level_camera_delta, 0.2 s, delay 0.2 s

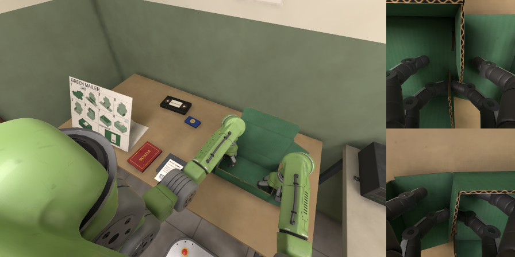R 341 749 263, 0 100 0, -86 0 50, 59, tips 19 -38 139, 18 37 138, -18 7 140, -18 -7 140. L 150 740 423, 0 100 0, -85 0 52, 59, tips 18 38 147, 18 -38 147, -18 -7 140, -18 7 139. Base. Camera 782, 0 77 64, 100 0 0

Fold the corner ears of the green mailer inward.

R500502500500500500501t500500500i500500500m500489495r500511495 L500502501500500500458t500475499i500521496m500512494r500488495 B500500500
